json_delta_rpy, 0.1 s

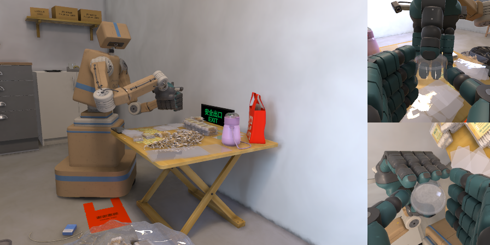R 527 -182 659, 17 81 -56, -5 -56 -82, 67, tips 0 -48 181, 43 45 184, 14 45 184, -14 45 184, -43 45 184. L 533 -145 642, -8 -99 -10, -100 8 0, 49, tips 0 43 180, 43 -32 184, 14 -32 184, -14 -32 184, -43 -32 184. Camera 591 -1979 883, 2 98 -20, 100 -1 1

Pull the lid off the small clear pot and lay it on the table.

{"right": {"position": {"x": -0.2, "y": 0.3, "z": 0.6}, "rotation": {"roll": -1.2, "pitch": 0.2, "yaw": 0.0}, "grip": 0.37}, "left": {"grip": 0.22}}
